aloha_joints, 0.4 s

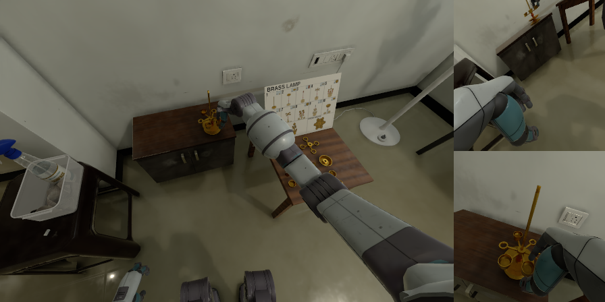R joints 67 16 -33 76 29 -56 26, 874 -46 509, -3 29 -96, 99 11 0, 27, tips 21 25 153, 22 90 155, 9 55 91. L joints -22 15 9 116 21 -23 -4, 200 339 336, -1 0 -100, -100 0 1, 45, tips 21 -25 153, 30 -91 154, 6 -91 154. Torso joints 280. Base. Head -7 58. Camera 246 -8 1214, 52 -6 -85, -12 -99 0
[-0.386, 0.253, 0.161, 2.027, 0.367, -0.397, -0.075, 0.38, 0.021, -0.025, 0.153, 0.030, -0.091, 0.154, 0.006, -0.091, 0.154, 1.170, 0.273, -0.568, 1.328, 0.509, -0.974, 0.446, 0.23, 0.021, 0.025, 0.153, 0.022, 0.090, 0.155, 0.009, 0.055, 0.091, 0.280, 0.000, 0.000, 0.000, -0.122, 1.014]

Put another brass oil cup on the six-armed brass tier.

[-0.387, 0.252, 0.161, 2.028, 0.366, -0.398, -0.075, 0.38, 0.021, -0.025, 0.153, 0.030, -0.091, 0.154, 0.006, -0.091, 0.154, 1.165, 0.333, -0.535, 1.433, 0.552, -1.053, 0.446, 0.23, 0.022, 0.024, 0.153, 0.022, 0.091, 0.155, 0.009, 0.055, 0.092, 0.280, 0.000, 0.000, 0.000, -0.119, 1.014]
